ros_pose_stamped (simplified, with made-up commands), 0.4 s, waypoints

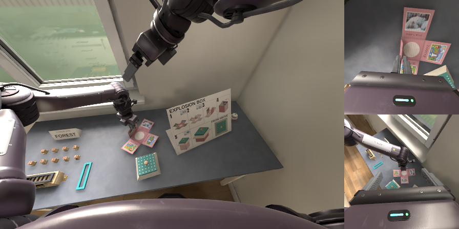R 458 95 528, 28 62 -73, 91 -41 0, 110. L 536 255 92, 3 6 -100, -42 -91 -6, 6. Base. Head 0 50. Camera 133 2 697, 64 0 -77, 0 -100 0
right_pose: {position: {x: 0.4577, y: 0.0948, z: 0.5284}, orientation: {x: -0.782, y: -0.504, z: -0.307, w: 0.198}}
right_gripper: {position: 0.1100}
left_pose: {position: {x: 0.5365, y: 0.2555, z: 0.0917}, orientation: {x: -0.976, y: 0.215, z: -0.008, w: 0.030}}
left_gripper: {position: 0.0062}
base: {forward: 0.0000, left: 0.0000, turn_left: 0.000}
head: {pan: 0.000, tilt: 0.872}

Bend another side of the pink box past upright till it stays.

right_pose: {position: {x: 0.4579, y: 0.0950, z: 0.5283}, orientation: {x: -0.782, y: -0.504, z: -0.307, w: 0.198}}
left_pose: {position: {x: 0.5456, y: 0.2738, z: 0.0964}, orientation: {x: -0.977, y: 0.215, z: 0.003, w: -0.016}}
left_gripper: {position: 0.0218}
